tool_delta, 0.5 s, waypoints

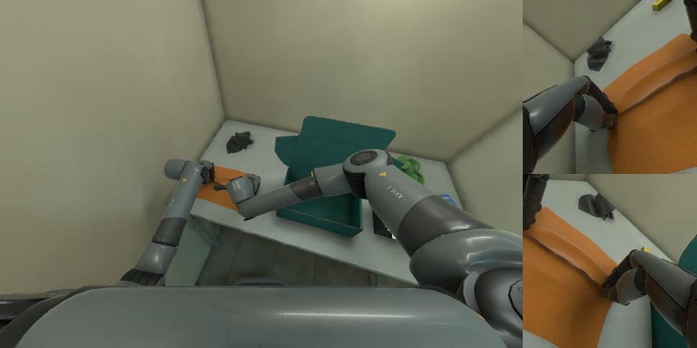R -54 667 387, 0 100 0, 30 0 95, 0, tips 17 38 124, 24 50 125, 6 49 125, -13 48 121. L -235 667 453, 1 100 -1, -28 -1 -96, 0, tips 17 -36 124, 24 -51 125, 6 -49 124, -13 -48 121. Base. Head 0 54. Camera 684, 0 81 58, 100 0 0

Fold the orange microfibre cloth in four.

R499501492500500500500t505535481i498478489m500488494r500500500 L499500493500500500500t505462481i498523489m500511494r501500500 B500500500
